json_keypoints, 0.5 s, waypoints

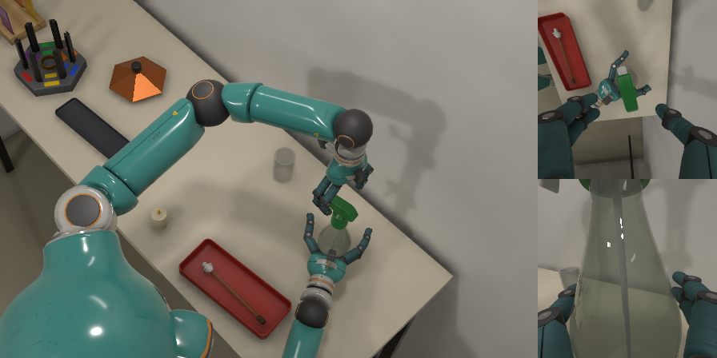R 577 215 98, 60 80 0, 80 -60 -1, 123, tips 0 -72 144, 12 69 146, -12 68 146. L 544 184 306, 5 0 -100, 96 28 5, 78, tips 0 48 146, 12 -48 147, -12 -46 147. Base. Camera 63 -516 1607, 22 50 -84, 94 -33 5
{"right": {"points": [505.0, 119.3, 98.0, 520.4, 258.2, 98.9, 634.5, 171.7, 97.8], "thumb": [0.0, -71.8, 144.2], "index": [11.5, 68.7, 145.9], "middle": [-11.5, 68.3, 145.9]}, "left": {"points": [537.5, 184.6, 425.4, 590.6, 197.9, 308.0, 496.9, 170.6, 303.1], "thumb": [0.0, 47.8, 145.6], "index": [11.5, -48.0, 146.6], "middle": [-11.5, -46.2, 146.9]}, "base": [0.0, 0.0, 0.000]}

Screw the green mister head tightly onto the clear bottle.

{"right": {"points": [483.1, 89.7, 98.9, 497.4, 229.3, 99.8, 613.5, 141.5, 98.4], "thumb": [0.0, -71.3, 145.3], "index": [11.5, 70.7, 147.0], "middle": [-11.5, 70.4, 147.0]}, "left": {"points": [447.8, 193.0, 420.6, 536.4, 203.4, 326.0, 446.6, 174.5, 291.9], "thumb": [0.0, 49.0, 145.5], "index": [11.5, -48.5, 146.4], "middle": [-11.5, -47.6, 147.0]}, "base": [0.0, 0.1, 0.000]}
